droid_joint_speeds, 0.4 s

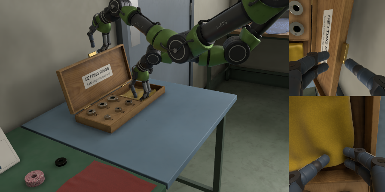R joints -25 32 62 -19 -54 -145, 694 35 31, 7 9 -99, -100 5 -6, 24, tips 0 -21 145, 12 19 146, -12 20 146. L joints -11 49 66 -15 -54 -164, 861 105 277, 39 0 -92, 92 6 39, 27, tips 0 23 146, 12 -21 146, -12 -22 146. Torso joints 638. Base. Camera -41 1047 625, 52 -74 -43, -83 -55 -6

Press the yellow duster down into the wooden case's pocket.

[0.01, -0.01, 0.32, 0.07, -0.29, -0.12, 0.81, 0.000, 0.003, 0.000, 0.000, 0.000, 0.000, 0.000, 0.000, 0.000, 0.00, 0.00, 0.00, 0.00, 0.00, 0.00, 0.78, 0.000, 0.000, 0.000, 0.000, 0.000, 0.000, 0.000, 0.000, 0.000, 0.000, 0.000, 0.000, 0.000]
